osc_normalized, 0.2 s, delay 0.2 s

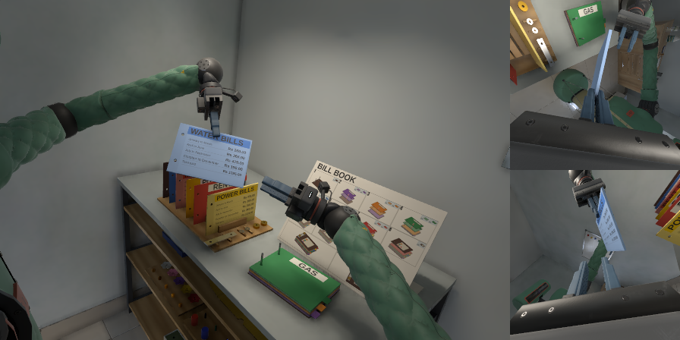R 689 57 283, -45 85 27, 41 47 -78, 25. L 681 268 361, -27 -61 -74, -41 -63 66, 4. Base. Camera 139 -436 605, 67 65 -36, 72 -68 10

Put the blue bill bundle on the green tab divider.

[0.000, 0.000, 0.000, 0.000, 0.000, 0.000, 0.55, -0.042, -0.069, 0.014, -0.063, 0.039, -0.057, 1.00, 0.000, 0.000, 0.000]
